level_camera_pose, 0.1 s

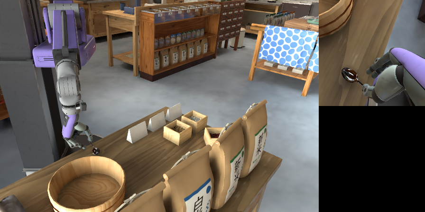R -264 585 781, 53 81 24, -66 57 -49, 22, tips 16 29 122, 24 66 123, 6 66 122, -9 31 78, -18 32 70. Camera 1300, 1 47 88, 100 -3 0
R434646445553581524434557451022t500500500i500500500m500500500r500500500l500500500

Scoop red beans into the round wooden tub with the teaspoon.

R431647447564570532445571456022r500500499l500500501
